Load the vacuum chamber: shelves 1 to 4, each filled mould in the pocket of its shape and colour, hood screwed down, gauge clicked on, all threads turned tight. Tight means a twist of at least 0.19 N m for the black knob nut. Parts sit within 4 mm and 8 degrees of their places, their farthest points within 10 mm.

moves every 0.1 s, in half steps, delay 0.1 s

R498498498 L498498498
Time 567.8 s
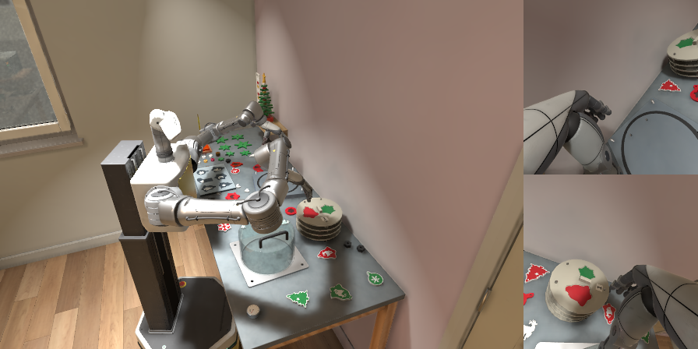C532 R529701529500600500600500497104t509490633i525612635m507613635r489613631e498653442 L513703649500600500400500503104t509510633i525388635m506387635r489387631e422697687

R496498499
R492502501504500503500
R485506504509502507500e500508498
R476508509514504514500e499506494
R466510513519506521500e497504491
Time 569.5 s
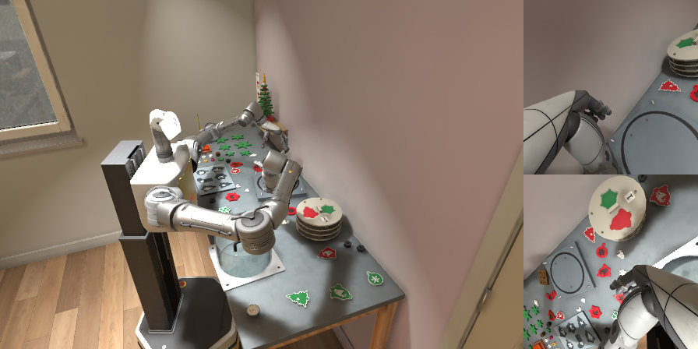C532 R498682552455520587528596493104t509490633i525612635m507613635r489613631e492660427 L513703649500600500400500503104t509510633i525388635m506387635r489387631e422698687

R582404490543572616500e478528460
R606414472542572620500e475526462
R617428447543572618500e468530455
R611442420546570610500e453532436
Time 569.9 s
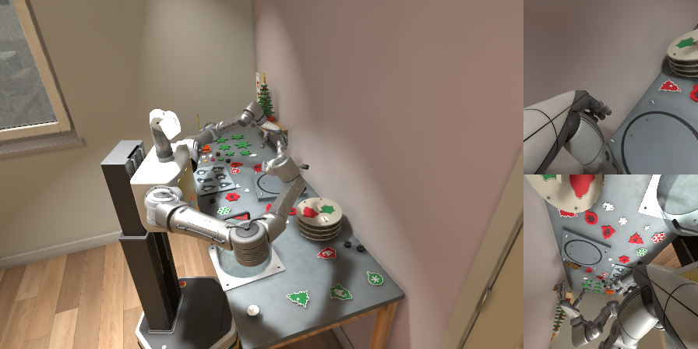C532 R519659551516473595448579531104t509490633i525612635m507613635r489613631e485664417 L513703649500600500400500503104t509510633i525388635m506387635r489387631e421697687

R583456391546568596500e433532421 L496496497
R552478370540568585500e413528408
R536504358530570581500e400518410
R541530351523574590500e406504427
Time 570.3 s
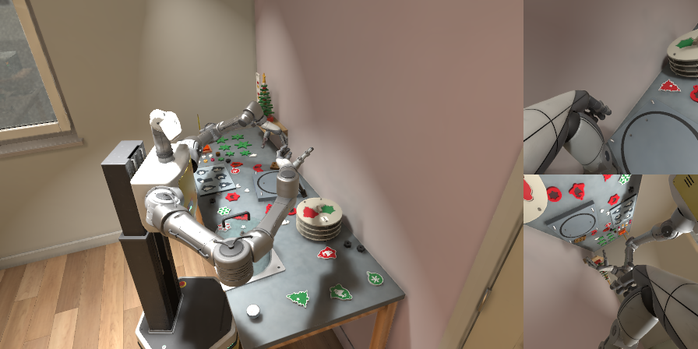C532 R536652531568477570436529571104t509490633i525612635m506613635r489613631e474668405 L513702649500600500400500503104t509510633i525388635m506387635r489387631e422698687

R552554346520574604500e418496443
R557556341530578610500e429482459
R536564344534578608500e434476466
R511562350537578603500e439476473
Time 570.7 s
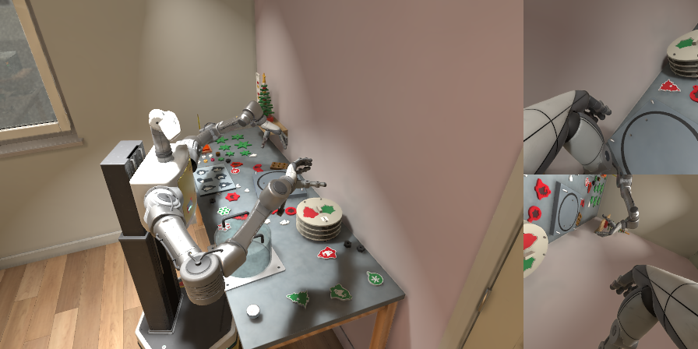C532 R548663499592528527478482596104t509490633i525612635m506613635r489613631e457666392 L513702649500600500400500503104t509510633i525388635m506387635r489387631e422697687

R484560366534574594500e447478478
R461558383531570588500e452480483
R448552401527564577500e455474487
R440544418522558568500e459474490
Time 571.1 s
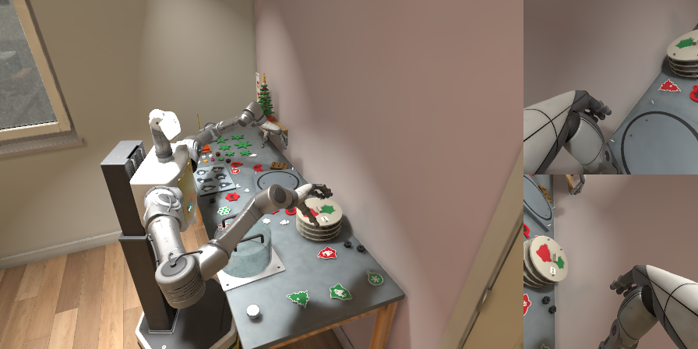C532 R544679468555584498552468579104t509490633i525612635m506613635r489613631e442660386 L513702648500600500400500503104t509510633i525388635m506387635r489387631e422698687

R435536433517552559500e467480493
R435528446514544553500e473488494
R442520457511536544500
R452514468509530534500
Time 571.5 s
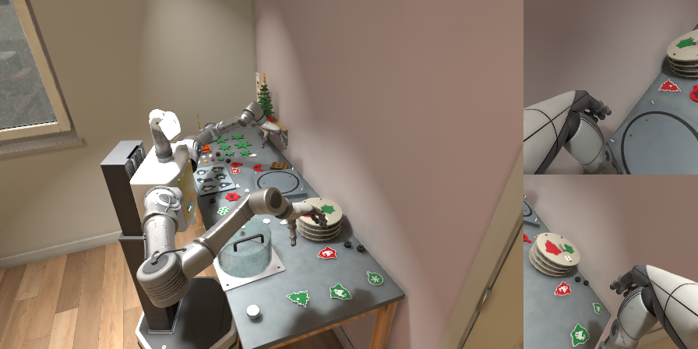C532 R532687456520598497582484555104t509490633i525612635m506613635r489613631e436657385 L513702649500600500400500503104t509510633i525388635m506387635r489387631e422698687

R463508478504522525500
R474504488502514516500
R485502494501506508500
hold
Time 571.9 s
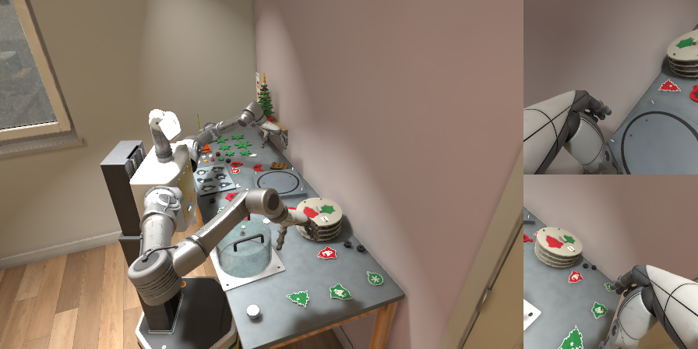C532 R523689451501600500592499540104t509490633i525612635m506613635r489613631e432654384 L513702649500600500400500503104t509510633i525388635m506387635r489387631e422697687

hold
hold
R498498500
hold
R496496499
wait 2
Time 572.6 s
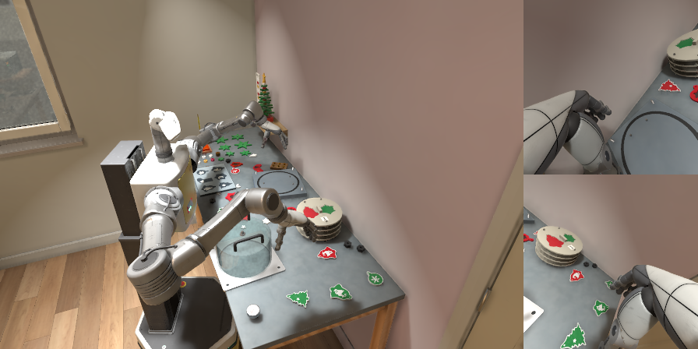C532 R522689451500600500592500540104t509490633i525612635m506613635r489613631e432654384 L513702648500600500400500503104t509510633i525388635m506387635r489387631e422697687

hold
Lm500501500
Li497500500m499516499r500509501
Li494500500m498543486r499540495
Li493500500m500558462r500566467
Li495500500m501545450r500555446
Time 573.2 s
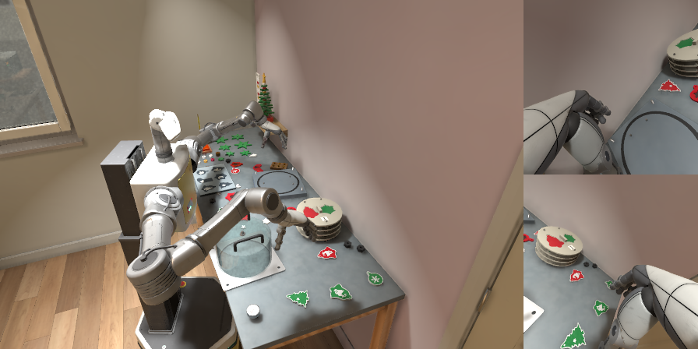C532 R522689451500600500592500540104t509490633i525612635m506613635r489613631e432654384 L513702648500600500400500503096t509510633i522388635m505408633r488402632e422697687

Li497500500m502521462r502526452
Lm501505482r501505475
Lm500501494r501500491
Lm500500498r500500495
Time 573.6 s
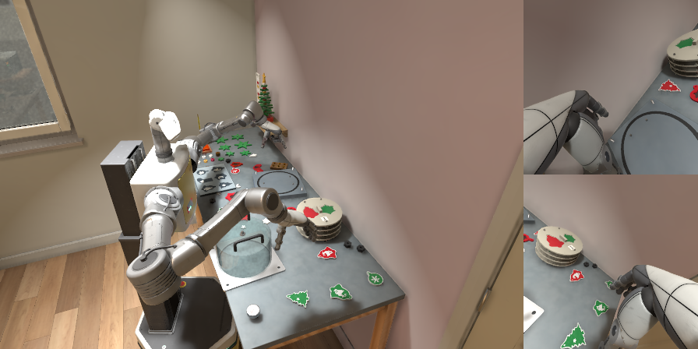C532 R522689451500600500592500540104t509490633i525612635m506613635r489613631e432654384 L513702649500600500400500503073t509510633i517388634m506453582r489457577e422697687

L501500492t501495501i500503501
L507502481500498500500t502491501i500507501
L517504456500496500500t502489500i500509500
L532508426500494498500t502490500i500510500
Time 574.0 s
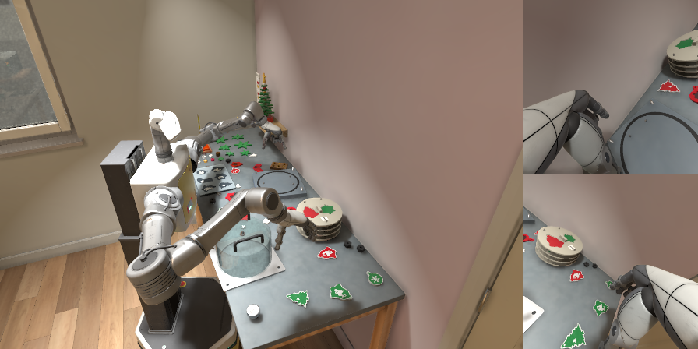C532 R522689451500600500592500540104t509490633i525612635m506613635r489613631e432654384 L514703646500600500400500502063t510503634i516395636m506453580r489457572e424696687

L543514401500494498500t502491500i500509500e583478486
L550518384500492500500t502490500i500510500e614494471
L553518377500490500500t502489500i500511500e632516456
L556516373498490498500t502489500i500510500e641530437
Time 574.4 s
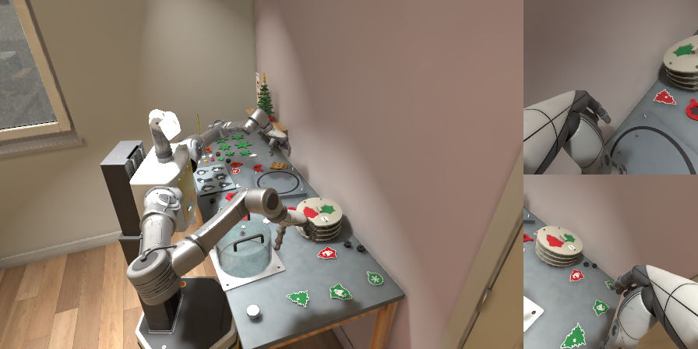C532 R522689451500600500592500540104t509490633i525612635m506613635r489613631e432654384 L522706629499600501400499498047t512492634i516406636m506453580r489457572e438693684

L556516373498492498500t502490500i500510500e640540420
L556516375498492498500t502491500i500510500e628520416
L554518375500492498500t501492500i500505499e616492419
L554518375500492498500i500506499e605474419
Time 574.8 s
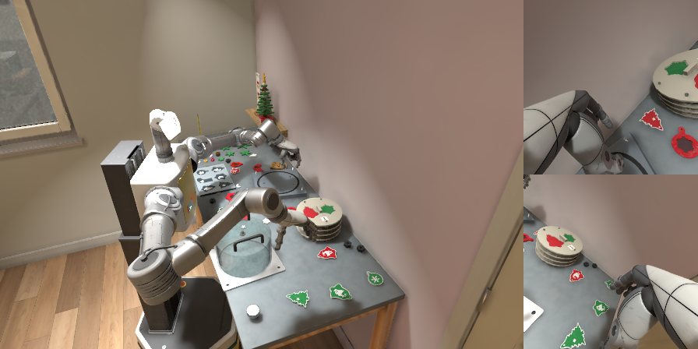C532 R523689451500600500592500540104t509490633i525612635m506613635r489613631e432654384 L534710603500600500400500491027t514479634i517419636m506453580r489457572e466698670

L553516377498492500500t499499500i500507499e598470412
L555518377498490500500t501486496i502521495m500500497r500499497e592480403
L555518377498490498500t500499500i499499500m500499500r500499500e584476398
L555520377498490498500t500495499i500502500m500500501e575478394
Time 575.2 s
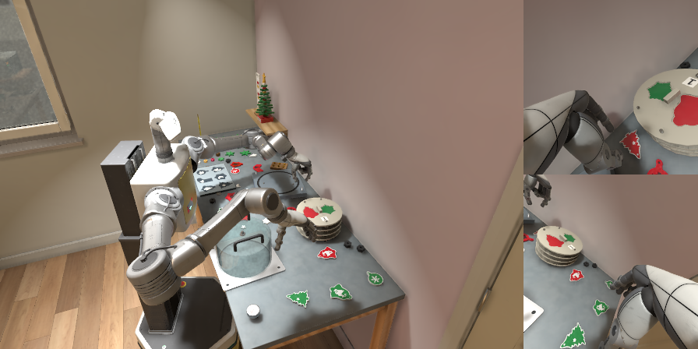C532 R522689451500600500592500540104t509490633i525612635m506613635r489613631e432653384 L546713578499600501401499485015t515473633i517430634m507453579r489457571e487692651

L552518385498492498500t499506502i499490503e563490392
L549516392498492498500
L539514415498494500500i499496501
L527508443
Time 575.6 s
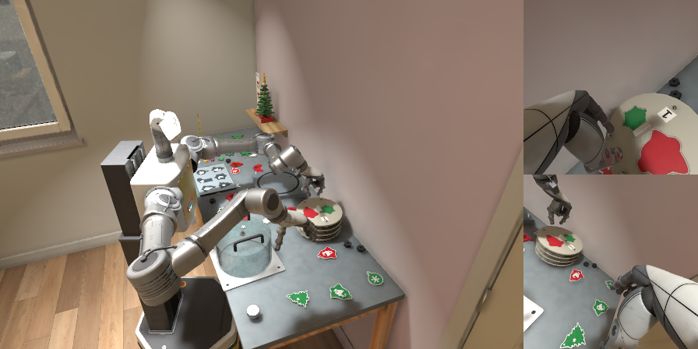C532 R522689451500600500592500540104t509490633i525612635m506613635r489613631e432653384 L558718551500600501403500478017t515473634i517426636m507453580r489456571e503689624

L514504472496498497500
hold
hold
L497498504500500500500
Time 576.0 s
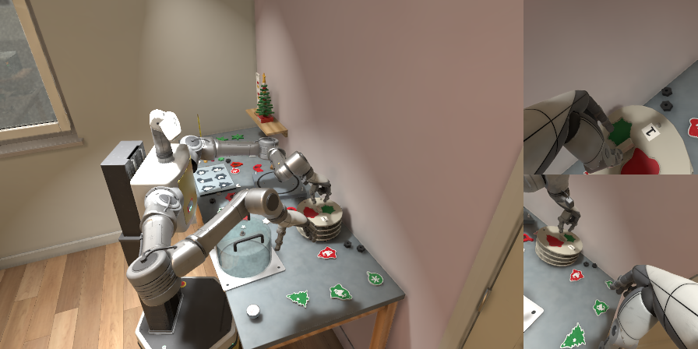C532 R522689451500600500592500540104t509490633i525612635m506613635r489613631e432653384 L561719545500600500403500476018t515474634i516425636m507453580r489456572e504690620

hold
hold
hold
hold
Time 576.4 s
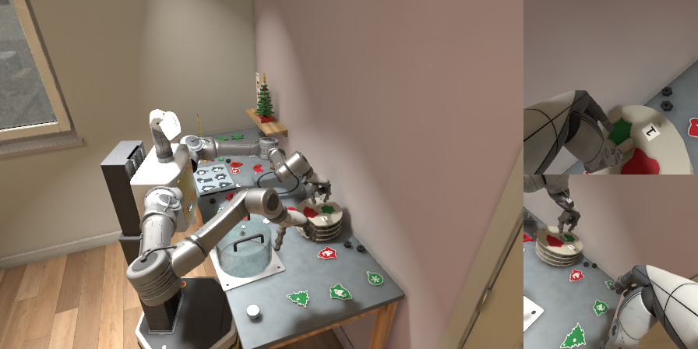C532 R522689451500600500592500540104t509490633i525612635m506613635r489613631e432653384 L561719545500600501403500476018t515474634i516425636m507453580r489456572e504690620

hold
hold
hold
L497498504
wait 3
L498508502
L495522503498498500500
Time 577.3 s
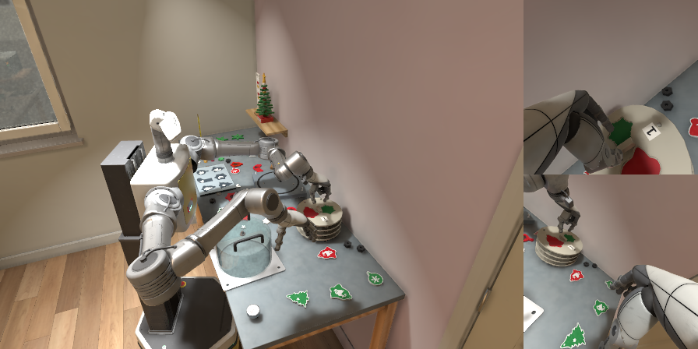C532 R522689451500600500592500540104t509490633i525612635m506613635r489613631e432653384 L561719545500600501403500476018t515474634i516425636m507453580r489456572e504690620

R498498502 L495534503
L497540504t501497500i500502500
L498534502t501494500i500505500
L498528502i500506500
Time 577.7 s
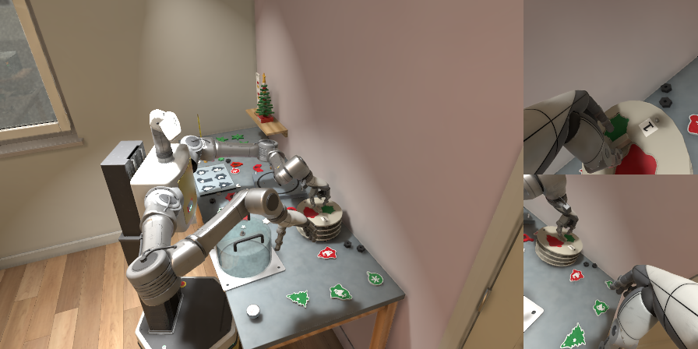C532 R522689451500600500592500540104t509490633i525612635m506613635r489613631e432653384 L560725545500600500403500476018t515473634i516426636m507453580r489456572e503694621

L498512502t501495500i500506500
Lt500496500i500506500
Lt501496500i501506500
Lt501496500i501506500
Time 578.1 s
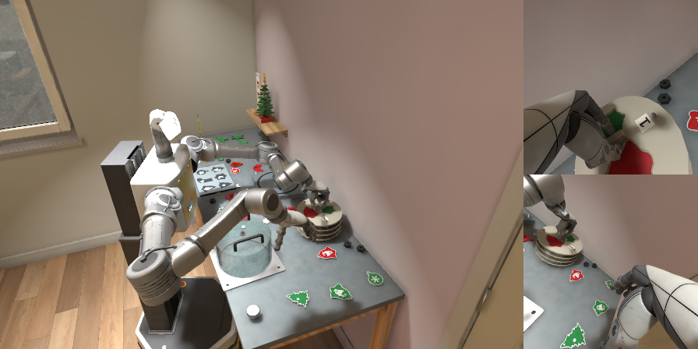C532 R522689451500600500592500540104t509490633i525612635m506613635r489613631e432653384 L560729545500600500403500476006t516466634i517434636m507453580r489456572e502696621

Lt501496500
L498500502t501496500i500500499
Lt500500499i500502499
Lt502484494i503519493m500500498r500500498
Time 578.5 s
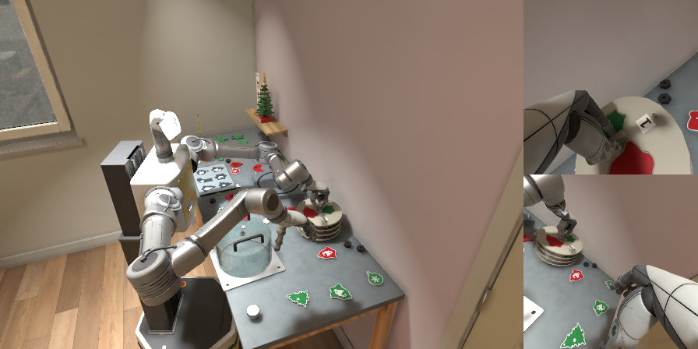C532 R522689451500600500592500540104t509490633i525612635m506613635r489613631e432653384 L560729546500600500403500475001t516463634i517436636m507453580r489456572e502696621

Lt503469486i506534484m500500496r500500497
Lt505458477i509543473r500500497
L498496502t506458477i509541474m500500497r500500497
L498484502t506459477m500500497r500500497e504486499
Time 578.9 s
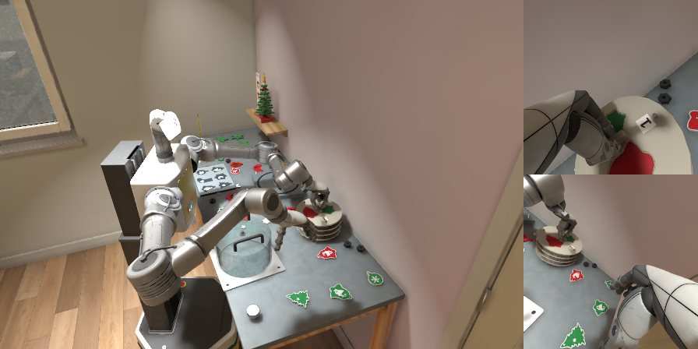C532 R523689451500600500592500540104t509490633i525612635m506613635r489613631e432653384 L560729546500600500403500475000t517461634i518440635m507453577r489456569e502696621

L497470504500502500500t505460477m500500497r500500497
L491458517500508500500t505460478m500500497r500499497
L480454537500518502500t505460478i509542474m500500497r500499497
L464464575500536502500t505461478m500500497r500499497
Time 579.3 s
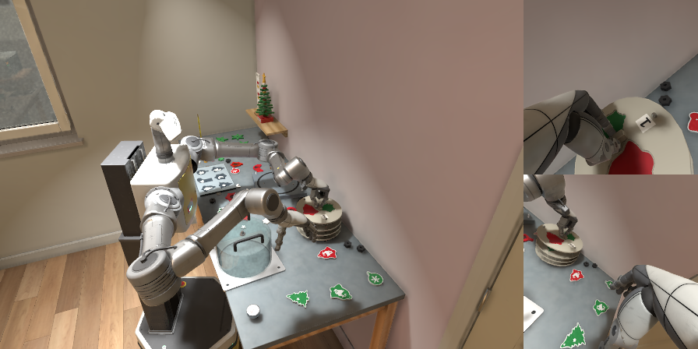C532 R523690451500600500592500540104t509490633i525612635m506613635r489613631e432654384 L560724546500600500403500478000t517460633i517439635m507453574r489456565e503693623

L451480608500554500500t505461478m500500497r500499497
L442492627498564500500t505461478i509542473m500500497e404484661
L440496630498566500500t505461478m500499497r500499498
L440502630500566502500t505461478
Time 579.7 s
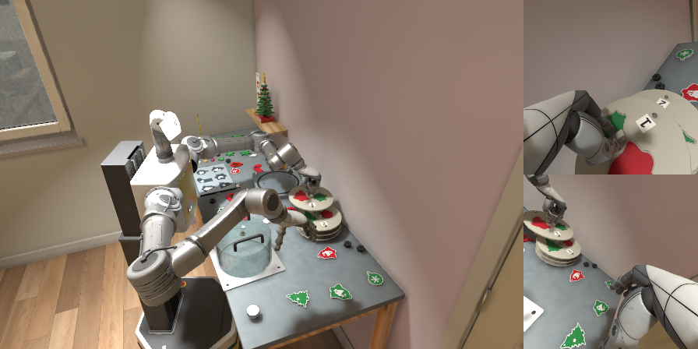C532 R522689451500600500592500540104t509490633i525612635m506613635r489613631e431653384 L550720568500600500401500516000t517460633i518439635m507452569r489454561e484689656

L440510628500566502500t505461478
L440516626500566502500t505461478
L440520628498566500500t505461478
L440524628498566500500t505461478
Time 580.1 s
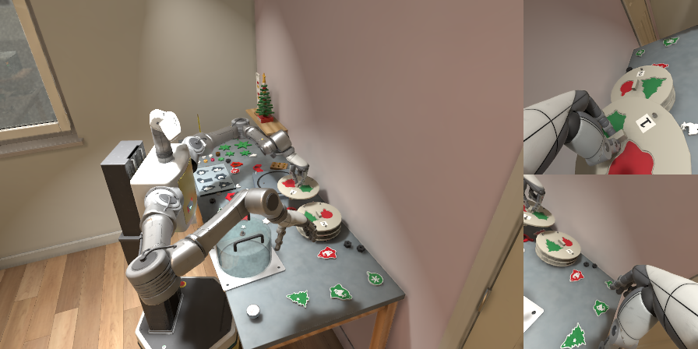C532 R522689451500600500592500540104t509490633i525612635m506613635r489613631e431653384 L540722591500600500416499554000t517460633i518439635m507452568r489454560e464682674

L442526627500564502500t505461478
L444526627500564502500t504461478
L445528623500564502500t504461478
L447532611500560502500t504461478
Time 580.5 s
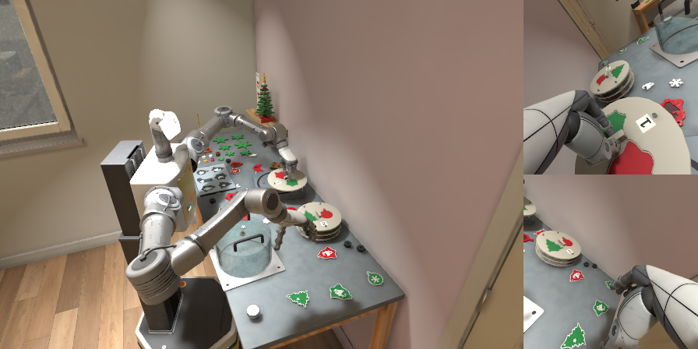C532 R522689451500600500592500540104t509490633i525612635m506613635r489613631e432653384 L528728616500600500448500585000t517460633i518439635m507452568r489454560e442670684

L453534596500552502500t504461478
L467530570500536502500t504461478
L479522545500522502500t504461479
L489512521500512502500t504461479
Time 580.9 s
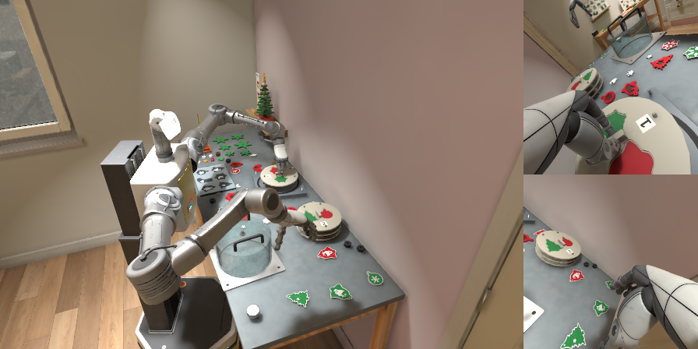C532 R522689451500600500592500540104t509490633i525612635m506613635r489613631e432654384 L519735637500600499483501598000t517460633i518439635m507452568r489454560e436669686

Lt504461479
L496498499502500500500t504461478
Lt504461479
Lt504461479i509543473
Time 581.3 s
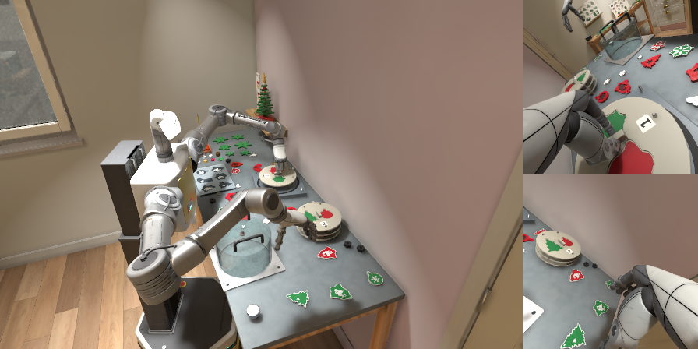C532 R523689451500600500592500540104t509490633i525612635m506613635r489613631e432654384 L518736638500600499486501599000t517460633i518439635m507452568r489454560e436670686

Lt504461479
Lt504461479
L498496498t504461479
Lt504461479
L498496498t504461479
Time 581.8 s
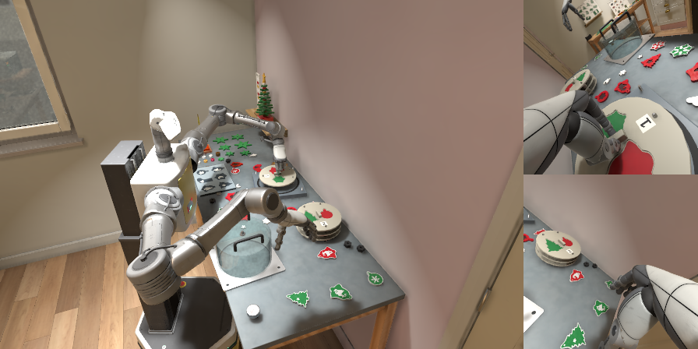C532 R522689451500600500592500540104t509490633i525612635m506613635r489613631e432654384 L518736638500600500486500599000t517460633i518438635m507452568r489454560e436669686

Lt504461479
Lt504461479
Lt504461479
L500502500496500499500t504461479
L500508500492500499500t504461479
L500514500490500498500t504461479
L500514498t504461479
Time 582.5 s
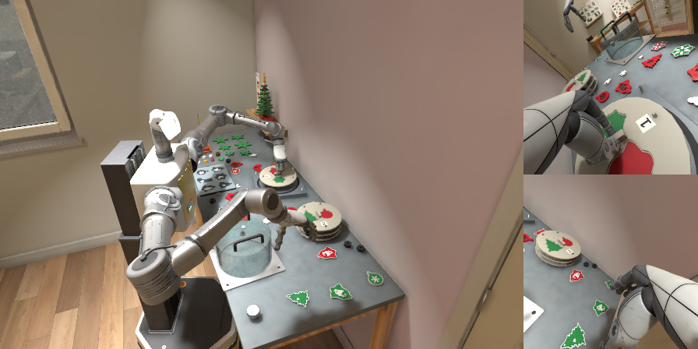C532 R522689451500600500592500540104t509490633i525612635m506613635r489613631e432654384 L518738638500600496486504599000t517460633i518438635m507452568r489454560e436671686

L498514498496500499500t504461479
L498512500t504461479
L498508500t504461479
Lt504461479
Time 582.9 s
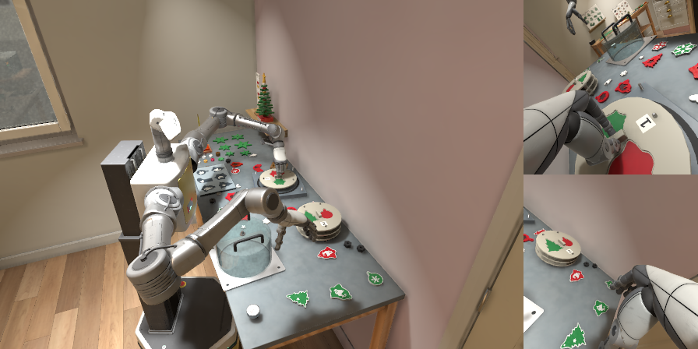C532 R522689451500600500592500540104t509490633i525612635m506613635r489613631e432654384 L518741638500600494486506599000t517460633i518438635m507452568r489454560e436673686

Lt504461479
Lt504461479
Lt504461479
Lt501479492i504524490
Lt500501500i500501500
Li500499500
L498500500
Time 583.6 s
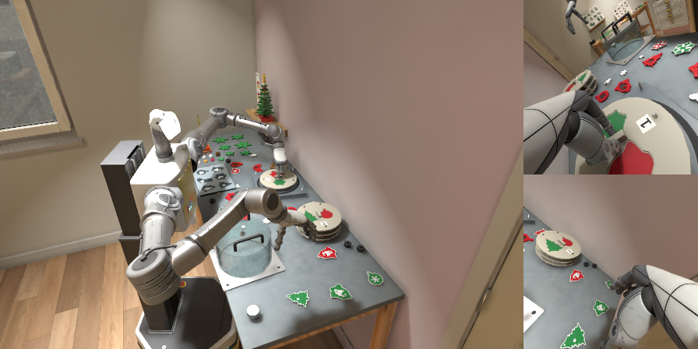C532 R522689451500600500592500540104t509490633i525612635m506613635r489613631e432654384 L519741638500600494486506599002t517462634i518437636m507452568r489454560e436673686

Lt500499499i500500499
Lt500500499i500499499
Lt499504500i499496500m500500501r500500501
Lt499507501i499493500m500500502r500502505
Lm500501507r500503507
